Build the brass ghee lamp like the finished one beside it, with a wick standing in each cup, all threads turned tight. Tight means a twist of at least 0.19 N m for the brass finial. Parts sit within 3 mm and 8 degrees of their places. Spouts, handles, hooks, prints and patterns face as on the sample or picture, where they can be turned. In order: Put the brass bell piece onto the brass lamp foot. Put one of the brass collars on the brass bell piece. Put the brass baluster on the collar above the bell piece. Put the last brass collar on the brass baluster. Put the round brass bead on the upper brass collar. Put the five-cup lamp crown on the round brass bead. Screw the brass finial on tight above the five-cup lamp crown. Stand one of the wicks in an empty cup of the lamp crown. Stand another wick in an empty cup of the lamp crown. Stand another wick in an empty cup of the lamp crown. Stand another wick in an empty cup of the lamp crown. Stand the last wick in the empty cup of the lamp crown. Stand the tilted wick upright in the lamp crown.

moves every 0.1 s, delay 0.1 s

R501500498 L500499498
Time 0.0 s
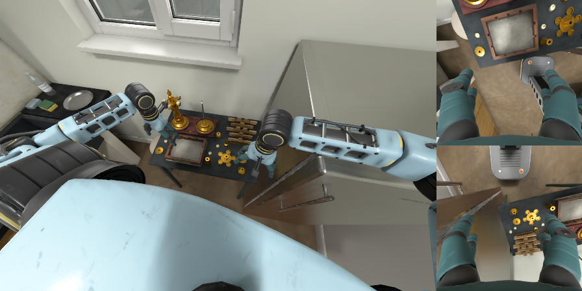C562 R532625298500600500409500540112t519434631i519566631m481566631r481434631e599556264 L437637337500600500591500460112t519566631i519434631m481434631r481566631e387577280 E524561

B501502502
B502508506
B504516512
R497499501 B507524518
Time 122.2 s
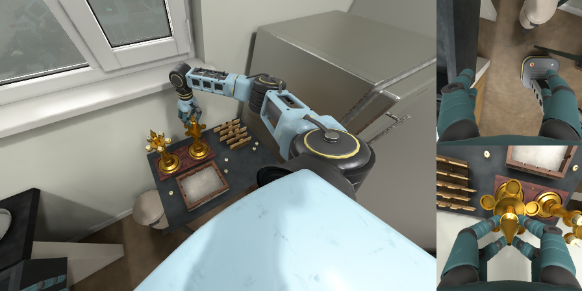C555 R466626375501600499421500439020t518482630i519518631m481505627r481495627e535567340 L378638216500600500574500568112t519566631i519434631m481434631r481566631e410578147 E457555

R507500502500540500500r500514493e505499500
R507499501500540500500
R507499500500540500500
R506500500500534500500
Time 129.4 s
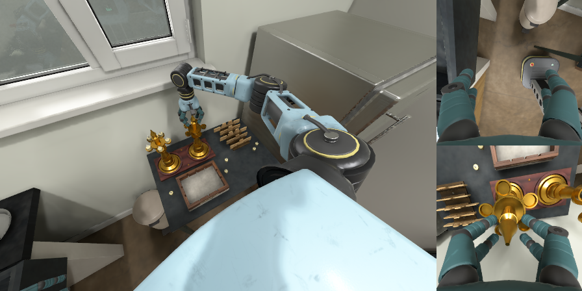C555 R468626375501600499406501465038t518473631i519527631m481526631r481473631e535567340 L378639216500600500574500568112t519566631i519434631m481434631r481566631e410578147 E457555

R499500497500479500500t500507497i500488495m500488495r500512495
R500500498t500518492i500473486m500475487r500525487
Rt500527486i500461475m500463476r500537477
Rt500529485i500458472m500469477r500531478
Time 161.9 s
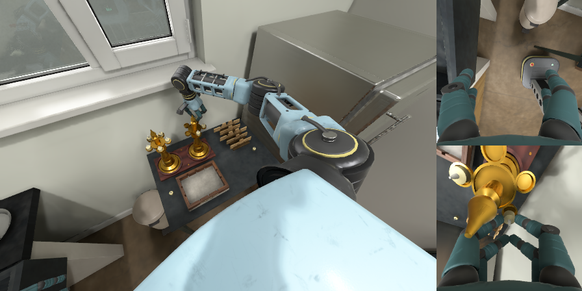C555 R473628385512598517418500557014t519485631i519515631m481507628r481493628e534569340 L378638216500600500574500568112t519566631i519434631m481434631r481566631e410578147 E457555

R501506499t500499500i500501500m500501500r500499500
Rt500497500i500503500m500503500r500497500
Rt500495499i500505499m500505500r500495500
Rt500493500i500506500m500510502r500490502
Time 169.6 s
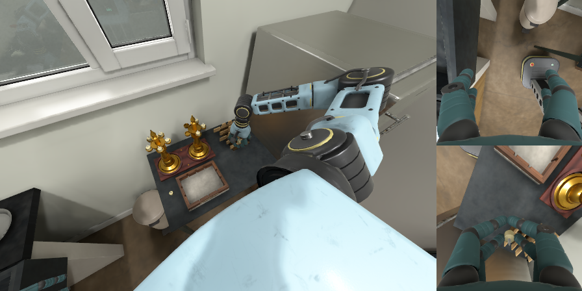C555 R523643353500600500412500547000t519490628i519505627m481515631r481485631e584554325 L377639217500600500574500568112t519566631i519434631m481434631r481566631e409578147 E457555

R442468492
R440472496
R438476499500499500500
R437482504
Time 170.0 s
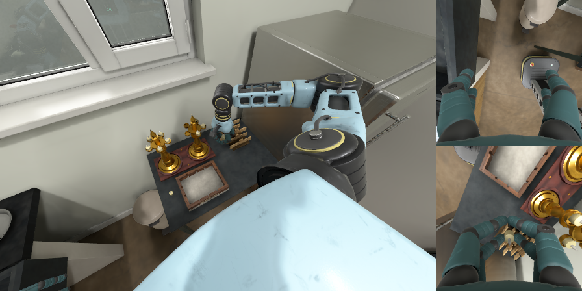C555 R500629350500600500411500545000t519490628i519505627m481515631r481485631e574561332 L377639217500600500574500568112t519566631i519434631m481434631r481566631e410578147 E457555

R436488507
R438495511500499500500
R441500513
R450505514501499501500
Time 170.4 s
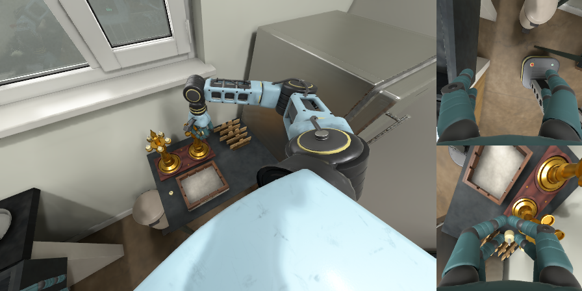C555 R478624352500600499410501545000t519490628i519505627m481515631r481485631e553569338 L378639216500600500574500568112t519566631i519434631m481434631r481566631e410578147 E457555

R460508512
R474509509
R484508506
hold
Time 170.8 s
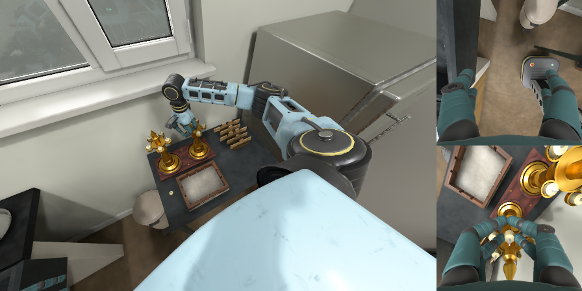C555 R463626356500600499410501544000t519490628i519505627m481515631r481485631e537572339 L378639216500600500574500568112t519566631i519434631m481434631r481566631e410578147 E457555

R498502502
hold
hold
hold
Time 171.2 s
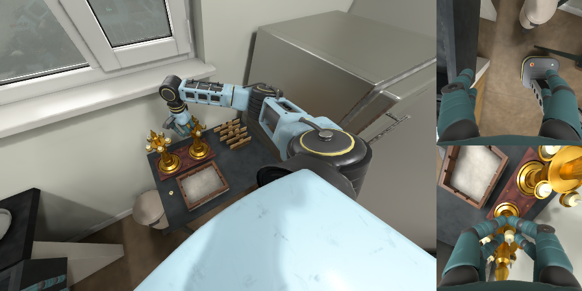C555 R460628358500600500410500544000t519490628i519505627m481515631r481485631e534572339 L378639216500600500574500568112t519566631i519434631m481434631r481566631e410578147 E457555

hold
hold
R502500500
R503500500
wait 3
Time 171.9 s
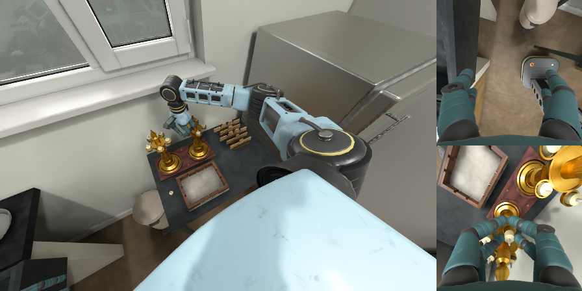C555 R460628358499600500410500544000t519490628i519505627m481515631r481485631e535572339 L378639216500600500574500568112t519566631i519434631m481434631r481566631e410578147 E457555

R501502500
R501505500
R500507499
R501508499i500500499
R501507499t500497501i500504501m500493497r500507497
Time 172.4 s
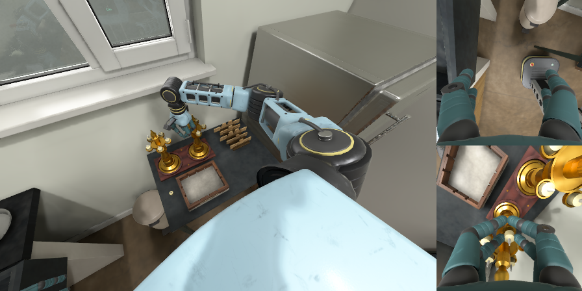C555 R460630358500600500410500544000t519490628i519505627m481515631r481485631e534573339 L378639216500600500574500568112t519566631i519434631m481434631r481566631e410578147 E457555

R501506500500500500500t500492502i500512503m500501499r500499499
Rt500489503i500516504m500506500r500494500
Rt500491502i500514503m500507500r500493500
R501500499m500506501r500494501
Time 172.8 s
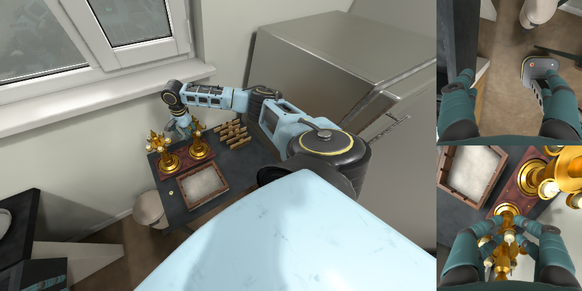C555 R460632358500600500410500544019t519481630i519516630m481519631r481482630e534574338 L378639216500600500574500568112t519566631i519434631m481434631r481566631e410578147 E457555

Rm500503501r500497501
Rm500501500
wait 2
R501494500
R501487499
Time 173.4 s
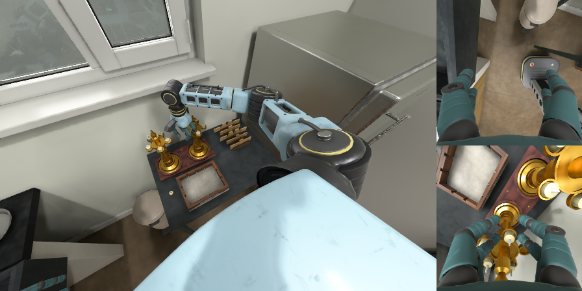C555 R460632358500600500410500544028t519478631i519522631m481523631r481477631e534574338 L378639216500600500574500568112t519566631i519434631m481434631r481566631e410578147 E457555

R501481498
R502478495
R505479485500502500500e506492503
R508481472500504500500e510493503
